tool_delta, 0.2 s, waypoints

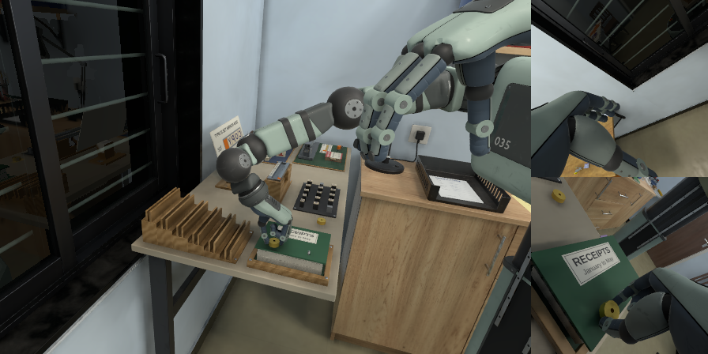R 54 428 629, 0 100 0, 100 0 -6, 9, tips 12 24 104, 13 55 105, 6 37 59, -8 34 52. L 132 71 252, 0 100 0, 99 0 15, 81, tips 13 10 103, 18 -89 104, 3 -89 105, -11 -90 102. Base. Camera 1315, 3 40 92, 100 -8 0

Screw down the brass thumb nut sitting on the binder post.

R500500500500500602491t502513496i501489496m500500497r500500497 L501501500500500500500 B500500500
